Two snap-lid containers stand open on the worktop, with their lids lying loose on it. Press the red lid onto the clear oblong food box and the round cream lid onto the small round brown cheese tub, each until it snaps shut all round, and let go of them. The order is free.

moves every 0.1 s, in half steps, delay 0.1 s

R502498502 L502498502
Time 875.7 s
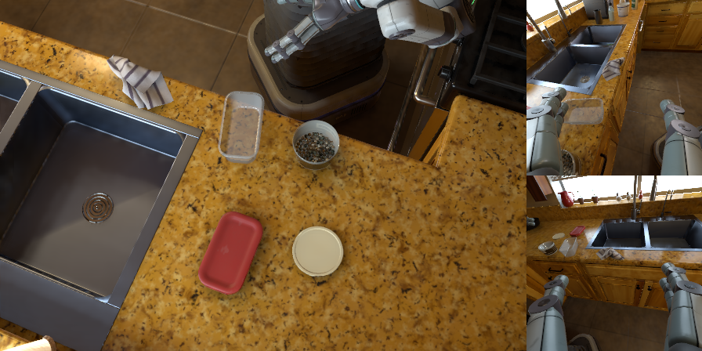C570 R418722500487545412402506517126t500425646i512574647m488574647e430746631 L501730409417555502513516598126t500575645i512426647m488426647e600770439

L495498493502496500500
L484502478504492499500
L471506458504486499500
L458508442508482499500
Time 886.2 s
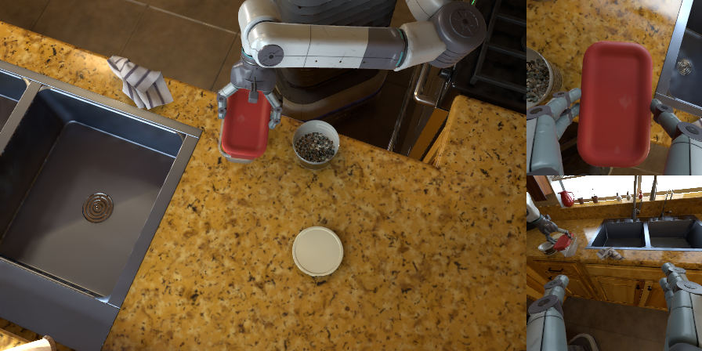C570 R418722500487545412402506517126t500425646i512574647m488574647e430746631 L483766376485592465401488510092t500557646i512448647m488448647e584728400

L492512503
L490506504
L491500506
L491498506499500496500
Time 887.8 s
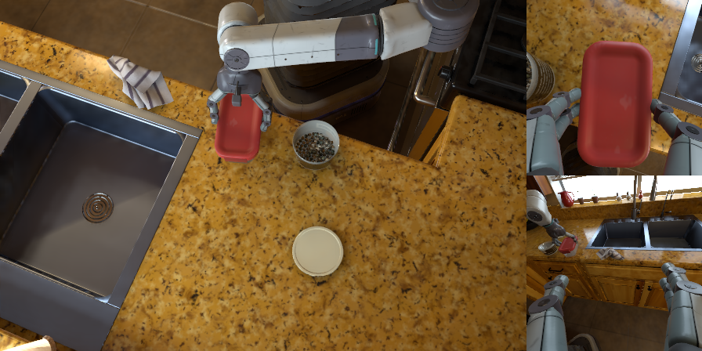C570 R418722501487545412402506517126t500425646i512574647m488574647e430746631 L478771377495593463401499510092t500557646i512448647m488448647e575705395

L502506502t500464497i500527498m500527498
L502510502t500463497i500528498m500528498
L502516502
L502520502
L504524501
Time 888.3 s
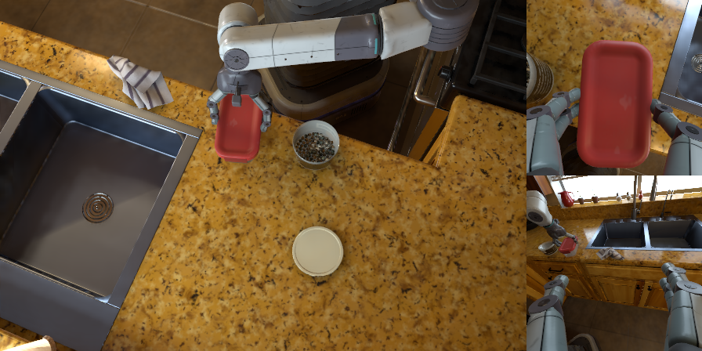C570 R418722501487545412402506517126t500425646i512574647m488574647e430746631 L478771377495593462401499510091t500556646i512448647m488448646e574705395

L504526501
L504526501
hold
R502498498 L504516501
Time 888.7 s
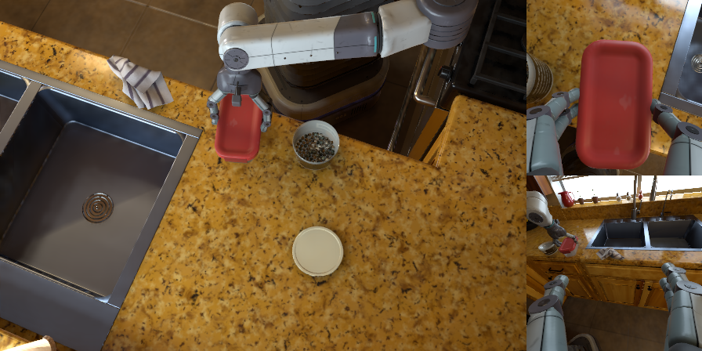C570 R418722501487545412402507517126t500425646i512574647m488574647e430746631 L478772377495592462401499510091t500556645i512448646m488448646e574704395

L504508501
L504498501
L504488501
L504486501
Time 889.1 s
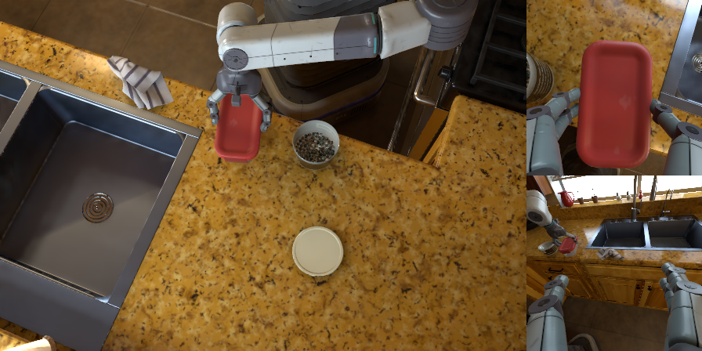C570 R418722500487545412402507517126t500425646i512574647m488574647e430746631 L478771377496593463401499510091t500556645i512448647m488448646e574704395

L503484504
R503496506
hold
hold
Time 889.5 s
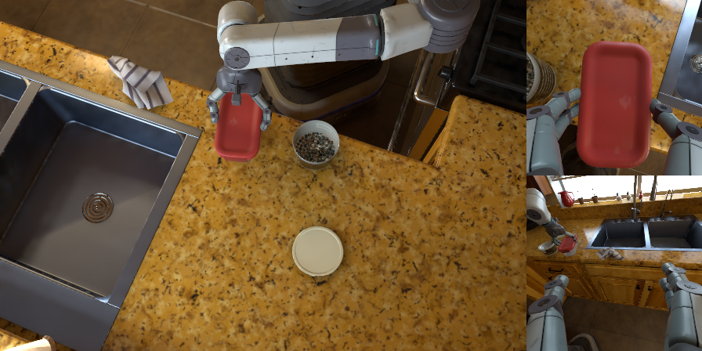C570 R418722500487545412402506517126t500425646i512574647m488574647e430746631 L478769377495593463401499510091t500556645i512448647m488448646e575706395

hold
L502496502
hold
L502496502
hold
L502496502
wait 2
L502500502
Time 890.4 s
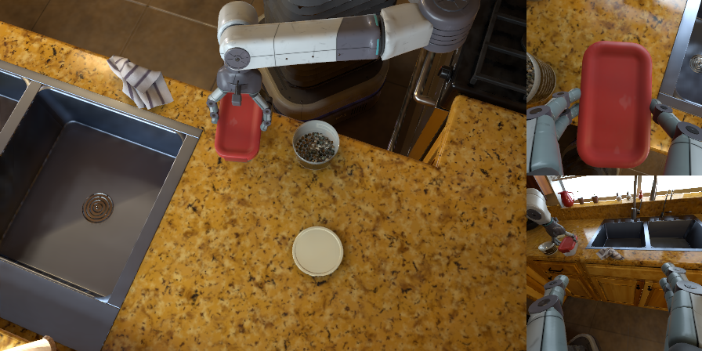C570 R418722500487545412402506517126t500425646i512574647m488574647e430746631 L478769376495593463401499510091t500556645i512448647m488448646e575706395

L503504504
L503506504
L502502502
L502498502
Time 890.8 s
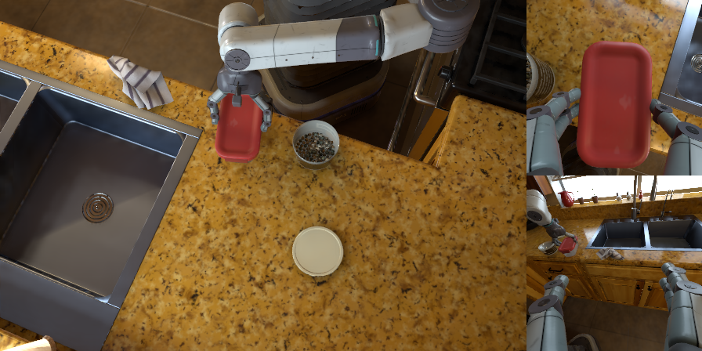C570 R418722500487545412402506517126t500425646i512574647m488574647e430746631 L478771376495593463401499510091t500556645i512448647m488448646e575706395

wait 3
Lt500473499i500522499m500522499
Lt500491501i500507501m500507501
Lt500501500i500499500m500499500
Lt500501500i500499500m500499500
Lt500501500i500498500m500498500
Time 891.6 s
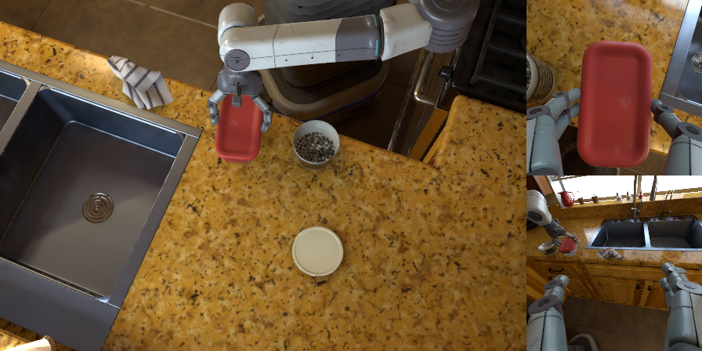C570 R418722501487545412402506517126t500425646i512574647m488574647e430746631 L478771376495593463401499510095t500559645i512446647m488446646e575705395

Lt500501500i500498500m500498500
Lt500504500i500494500m500494500
Lt500509500i500490500m500490500
Lt500511500i500485500m500486500
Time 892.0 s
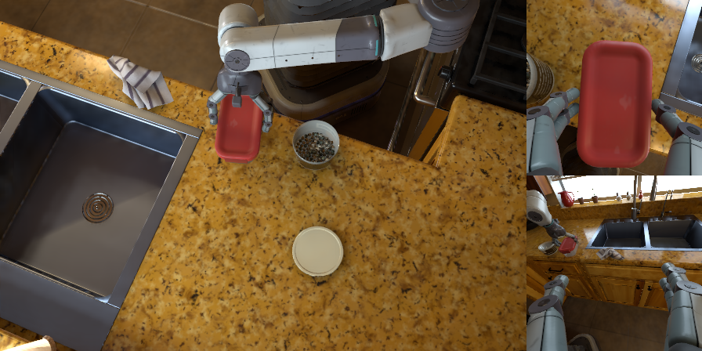C570 R418722500487545412402506517126t500425646i512574647m488574647e430746631 L478771376495593463401499510102t500561645i512442647m488442647e575706395

Lt500511501i500486500m500486500
Lt500506501
Lt500504500i500496500
Lm500499500
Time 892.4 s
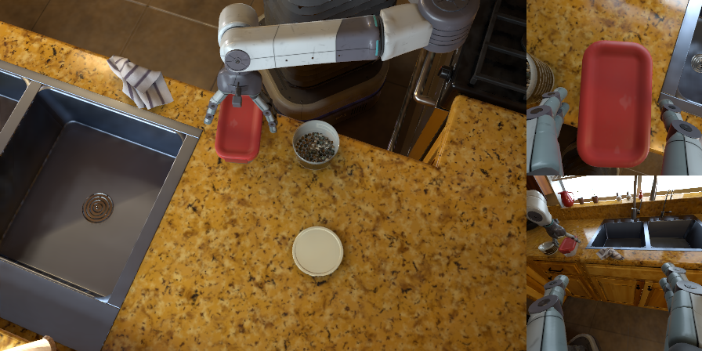C570 R418722500487545412402506517126t500425646i512574647m488574647e430746631 L478771376495593463401499510126t500574646i512426647m488427646e575706395

hold
L503494504
L503478508
L504456514500500498500
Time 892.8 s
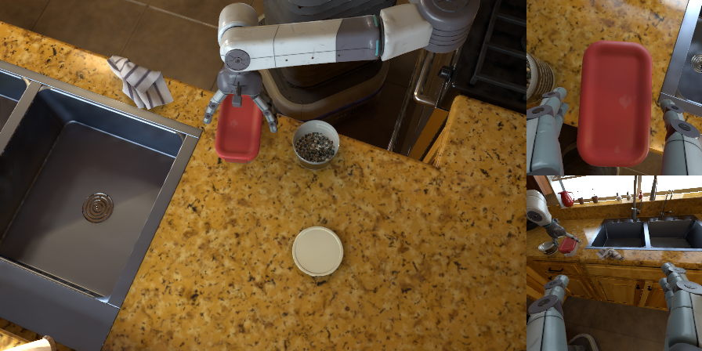C570 R418722500487545412402506517126t500425646i512574647m488574647e430746631 L478769377495593463401499510126t500575646i512426647m488426646e575706395

L506432513499500496500
L511416506496500490500
L521416480493498481500e480448501
L529420455489498471500e472436502
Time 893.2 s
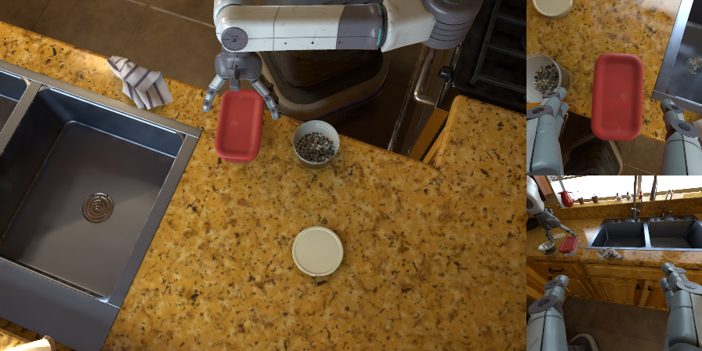C570 R418722500487545412402506517126t500425646i512574647m488574647e430746631 L480756377500592461401504510126t500575646i512426647m488426646e575703396

L538438433491498471500e478452503
L544450420492498475500e492474503
L553474413495500483500
L556486408
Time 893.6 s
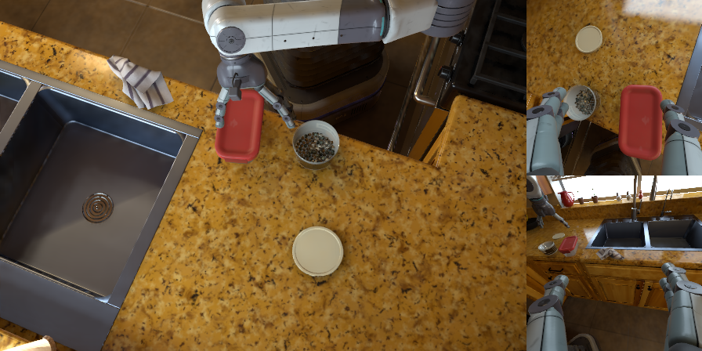C570 R418722501487545412402507517126t500425646i512574647m488574647e430746631 L490743359519588456404525508126t500575646i512426647m488426646e573696396

L557502410502502500500
L557514412505504505500
L557526412506504509500e521608505
L555534414506504511500e514596510
